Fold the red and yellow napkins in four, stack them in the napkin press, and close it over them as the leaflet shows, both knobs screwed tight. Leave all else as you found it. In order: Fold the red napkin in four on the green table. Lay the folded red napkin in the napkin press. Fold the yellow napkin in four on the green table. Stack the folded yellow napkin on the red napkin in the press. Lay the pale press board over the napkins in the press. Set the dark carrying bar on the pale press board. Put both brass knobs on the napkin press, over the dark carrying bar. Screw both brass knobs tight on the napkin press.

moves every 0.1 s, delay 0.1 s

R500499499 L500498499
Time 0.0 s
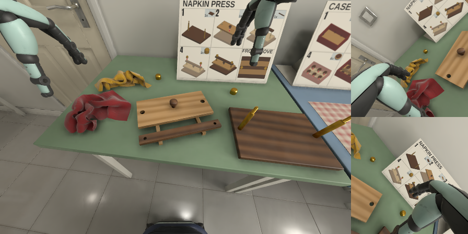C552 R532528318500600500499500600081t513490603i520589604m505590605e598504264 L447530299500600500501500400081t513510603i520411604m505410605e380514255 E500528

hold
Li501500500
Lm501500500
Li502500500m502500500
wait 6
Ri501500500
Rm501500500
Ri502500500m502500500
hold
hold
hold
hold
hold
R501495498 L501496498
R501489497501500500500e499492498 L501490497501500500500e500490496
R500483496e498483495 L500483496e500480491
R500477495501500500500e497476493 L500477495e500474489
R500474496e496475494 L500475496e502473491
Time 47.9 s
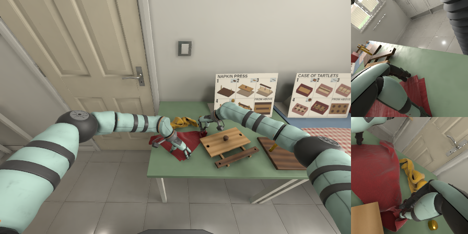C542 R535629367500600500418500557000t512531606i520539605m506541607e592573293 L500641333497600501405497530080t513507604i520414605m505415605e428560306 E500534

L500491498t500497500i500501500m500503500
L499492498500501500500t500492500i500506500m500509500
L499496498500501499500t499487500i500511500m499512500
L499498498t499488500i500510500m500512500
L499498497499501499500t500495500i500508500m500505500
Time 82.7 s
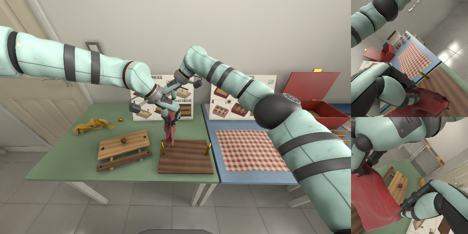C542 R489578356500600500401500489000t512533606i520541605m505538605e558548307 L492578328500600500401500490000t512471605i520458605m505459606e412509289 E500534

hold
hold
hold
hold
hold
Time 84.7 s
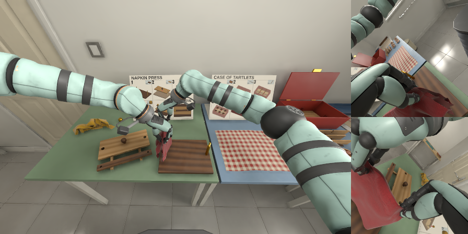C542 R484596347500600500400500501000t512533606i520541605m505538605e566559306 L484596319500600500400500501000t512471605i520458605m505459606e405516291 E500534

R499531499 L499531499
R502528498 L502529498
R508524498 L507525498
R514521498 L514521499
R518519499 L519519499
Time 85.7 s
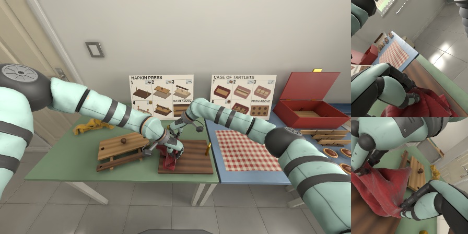C542 R498622346500600500400500501000t512533606i520541605m505538605e576573301 L498622319500600500400500501000t512471605i520458605m505459606e423530303 E500534

R521517499 L520517498
R520517498 L520517499
R520516499 L520516499501500501500
R519514499500500502500 L519514499501500504500
R518512499500500504500 L519512499500500508500
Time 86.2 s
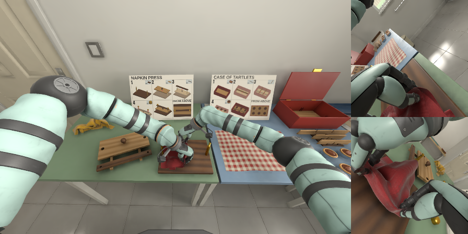C542 R509632346499600500400499501000t512533606i520541605m505538605e583579296 L509632319497600500400497501000t512471605i520458605m505459606e437536306 E500534

R517509499500500507500 L518509498500500515500
R515505498500500511500 L516505498501500521500
R514503498500500513500 L515503499501500526500
R512502499501500514500 L514502499501500527500e555505481
R506500499501500509500t501506498i500499500m500503500 L508500499501500517500t501495498i500499500m500499499e532508488
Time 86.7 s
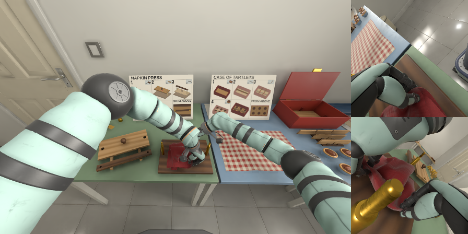C542 R516635346478598500402478501000t512533606i520541605m505538605e588588289 L516636319458591500409458501000t512471605i520458605m505459606e467534299 E500534

R500499499t501495499i501510501m501512501 L501498499501500506500t501503500i501490501m500489500e510504496
Rt501486500i500516501m501516501 Lt500509500i501484500m500481501
Rt500485500i501517500m501517501 Lt500511500i500487500m500484500
Rt500489499i499512499m499512500 Lt500508500i500490499
Rt500496499i500507499 Lm500495499
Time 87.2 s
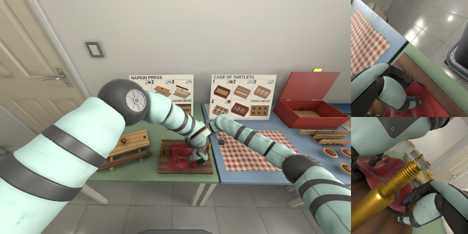C542 R517635346476597500403476501024t512520605i521557606m506557605e589588288 L517635319453588501412453501024t512480604i520444605m505443605e471534297 E500534

Rt500498499 Lt500501500i500495500
Lm500497500
Li500496501
R499495499500500499500t500500501 L498496499500500498500m500497501
R499478499500500495500 L497479499500500490500i500496501
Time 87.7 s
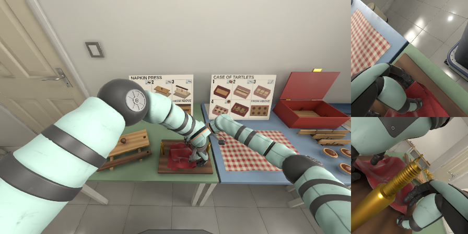C542 R517635346476597500403476501029t513518604i520560606m505560605e589588289 L517635319454589501411454501029t513481604i520440605m505439605e470534298 E500534

R498461499500500490500t500501500 L496461499500499481500m500500501
R498455498500501488500 L493453499500499477500i500501500
R499457498499502490500e503464512 L491456499500499478500i500502500m500502500
R499473498499501494500 L494473499499499487500e455503509
Re498492503 Le469521511
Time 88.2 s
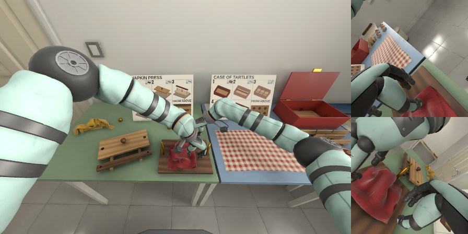C542 R518616346493600500400493502028t513519604i520560606m505560605e593572294 L516616319486599500401486500029t513481604i520440606m505440606e446523302 E500534

Le474530511
R501499500500500500500 L501500499500500500500e476534510
Le476537508
R499498498 Le479544507
Le481547504
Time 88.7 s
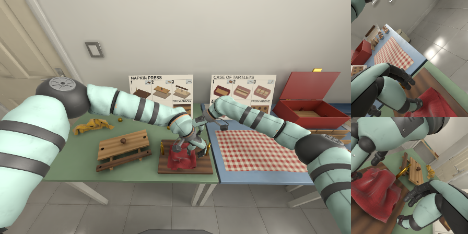C542 R518616346493600500400493502028t513519604i520560606m505560605e592571294 L516615319486599500401486499028t513481604i520440606m505440606e432542306 E500534

Le485548501
Le490549498
L499499499e494550495
Le499549492
L500499499e504548490
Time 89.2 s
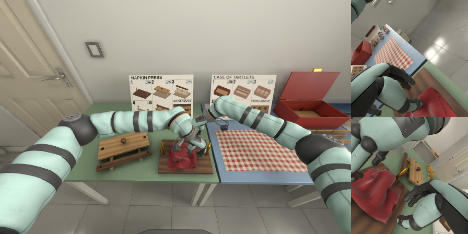C542 R518616346493600500400493502028t513519604i520560606m505560605e592571294 L516615319487599500401487500028t513481604i520440606m505440606e427563306 E500534

Le508547487
Le512544485
Rt500498500i500501500m500502500 L498498499t500501500i500499500m500498500e514540483
R503488497500503498500i500502500 L489488500501496495500t500502500i500498500e497526487
R509476495500508495500t500498500 L477476502501492490500
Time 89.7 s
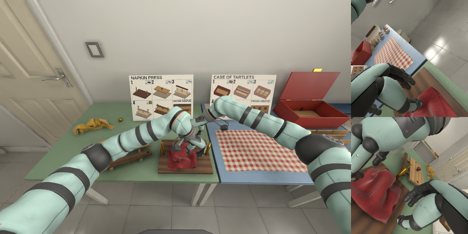C542 R518614346494600500400494504030t512518604i520561606m505561605e593570294 L514614319490599500401490497030t512482604i520439606m505439606e430590297 E500534

R514474492500512495500 L464474503501488491500
R519479490500515497500 L454479504501484494500
R524484489499518498500 L447485506501482497500
R527487489499520500500 L443488507500480500500
R528488489500521500500 L441489507499479501500
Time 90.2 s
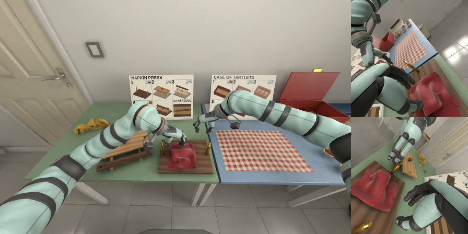C542 R529604342500600500405500531032t512517604i520562606m505562605e603561288 L492604323501600501404501470032t512483604i520438606m505438606e412593291 E500534

R528489488500521500500 L441488508499478500500
R528489488499521500500 L440488508500478500500
R528488488499521500500 L440489507500479501500e466496475
R528488488500520500500 L440489507500479501500e471497474
R528489488500520500500 L440489508499478501500
